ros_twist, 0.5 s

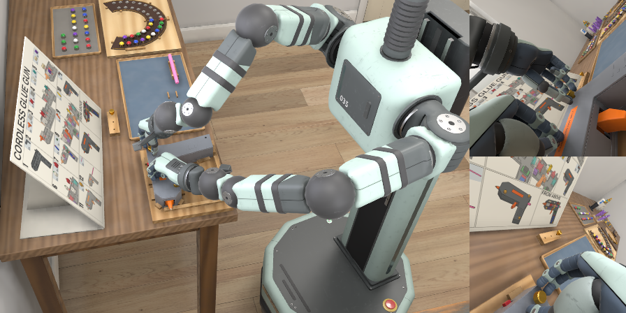R 561 -218 68, 1 1 -100, 11 -99 -1, 21, tips 12 23 105, 20 57 105, 5 57 105, -8 34 55. L 567 -131 62, 25 -45 -86, -40 76 -52, 0, tips 11 -40 102, 18 -41 105, 3 -42 105, -11 -42 102. Base. Camera 834 740 1096, -32 -60 -73, -90 43 4

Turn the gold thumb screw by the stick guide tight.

right_twist: {linear: {x: -0.003, y: 0.002, z: -0.002}, angular: {x: -0.01, y: 0.01, z: 2.09}}
right_gripper: {position: 0.022}
right_thumb: {thumb_x: 0.000, thumb_y: 0.000, thumb_z: 0.000}
right_index: {index_x: 0.000, index_y: 0.000, index_z: 0.000}
right_middle: {middle_x: 0.000, middle_y: 0.000, middle_z: 0.000}
right_ring: {ring_x: 0.000, ring_y: 0.000, ring_z: 0.000}
left_twist: {linear: {x: 0.000, y: 0.000, z: 0.000}, angular: {x: 0.00, y: 0.00, z: 0.00}}
left_gripper: {position: 0.000}
left_thumb: {thumb_x: 0.000, thumb_y: 0.000, thumb_z: 0.000}
left_index: {index_x: 0.000, index_y: 0.000, index_z: 0.000}
left_middle: {middle_x: 0.000, middle_y: 0.000, middle_z: 0.000}
left_ring: {ring_x: 0.000, ring_y: 0.000, ring_z: 0.000}
cmd_vel: {linear: {x: 0.000, y: 0.000}, angular: {z: 0.000}}
